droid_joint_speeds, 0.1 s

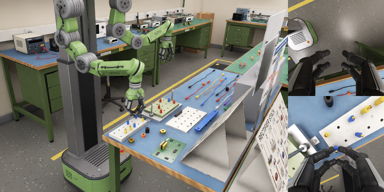R joints -7 -13 47 68 135 127 -98, 473 -148 841, 0 0 -100, -50 -86 0, 7, tips 18 -11 146, 18 12 146, -18 6 143, -18 -6 143. L joints 70 -12 58 66 121 147 -60, 220 580 921, 0 0 -100, 36 93 0, 30, tips 18 23 146, 18 -23 147, -18 -23 147, -18 23 147. Torso joints 761. Base. Camera 1146 -1034 1472, -52 74 -43, 81 58 3

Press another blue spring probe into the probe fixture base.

[-0.09, -0.05, 0.29, -0.01, -0.26, 0.39, -0.16, 1.00, 0.000, 0.003, -0.013, 0.000, -0.010, -0.010, 0.000, -0.003, -0.013, 0.000, 0.017, -0.009, 0.00, 0.00, 0.00, 0.00, 0.00, 0.00, 0.00, 0.76, 0.000, 0.000, 0.000, 0.000, 0.000, 0.000, 0.000, 0.000, 0.000, 0.000, 0.000, 0.000, 0.000, 0.000, 0.000, 0.00]
